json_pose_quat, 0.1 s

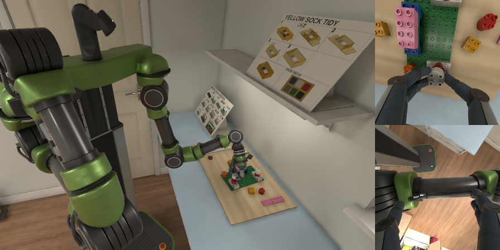R 248 -233 1394, 0 0 -100, 100 0 0, 126, tips 0 -75 146, 12 74 147, -12 74 147. L 426 465 870, -5 2 -100, 88 -47 -5, 22, tips 0 19 144, 12 -20 147, -12 -20 147. Base. Camera 726 -324 1699, -54 65 -54, 76 65 2
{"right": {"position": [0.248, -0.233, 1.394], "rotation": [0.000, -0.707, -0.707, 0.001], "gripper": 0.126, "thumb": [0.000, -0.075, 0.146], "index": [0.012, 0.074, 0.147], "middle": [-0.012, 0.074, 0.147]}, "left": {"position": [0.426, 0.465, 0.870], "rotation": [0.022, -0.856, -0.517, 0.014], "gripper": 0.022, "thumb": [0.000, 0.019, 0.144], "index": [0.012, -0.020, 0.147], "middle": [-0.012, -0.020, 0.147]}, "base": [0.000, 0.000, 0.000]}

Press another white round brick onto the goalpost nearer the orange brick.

{"left": {"position": [0.426, 0.464, 0.866], "rotation": [0.019, -0.858, -0.514, 0.012], "gripper": 0.007, "thumb": [0.000, -0.007, 0.132], "index": [0.012, 0.003, 0.137], "middle": [-0.012, 0.003, 0.138]}}
